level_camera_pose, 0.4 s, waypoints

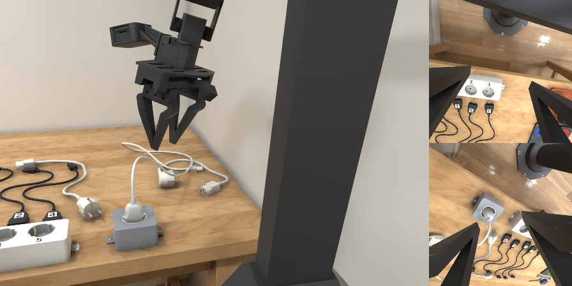R -69 166 502, -26 97 -1, -40 -12 -91, 48. L -455 149 322, 0 100 -3, -98 0 -21, 66. Camera 369, 1 33 95, 100 -2 0
R483542375474597499460488409048 L386537330500600497402500479066

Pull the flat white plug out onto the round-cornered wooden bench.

R478551386461591488506490401048
